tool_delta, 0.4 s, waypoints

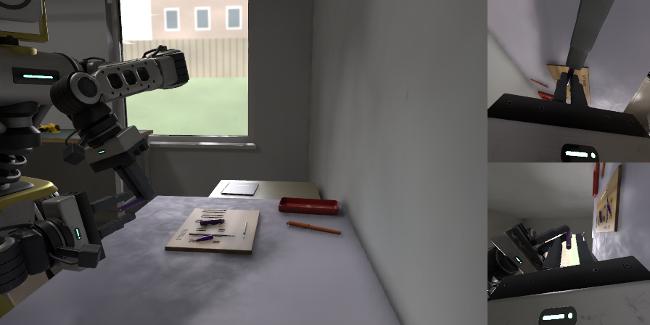R -210 194 603, 51 -10 85, 21 98 -1, 27. L -186 180 648, 45 87 19, -81 30 51, 9. Base. Camera 334, 0 19 98, 100 0 0

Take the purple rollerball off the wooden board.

R500500500500500500473 L500500500500501499491 B500500500
